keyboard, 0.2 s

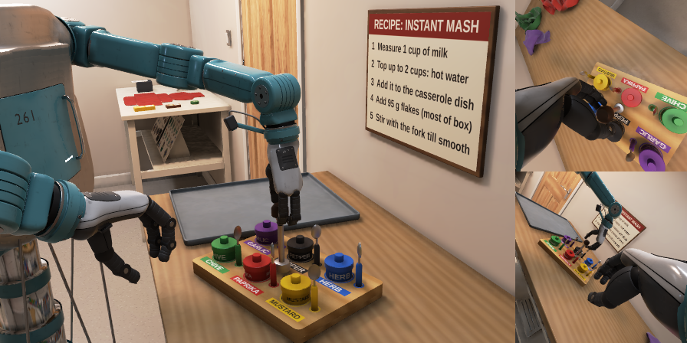R -157 298 569, 24 94 25, 65 -34 68, 28, tips 15 26 125, 24 68 125, 6 69 125. L 26 364 892, -9 88 47, -30 -47 83, 39, tips 15 -20 124, 24 -74 125, 6 -74 125. Base. Camera 530, -1 31 95, 100 5 0

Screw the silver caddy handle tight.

R> x1 L> d1 f1 q25
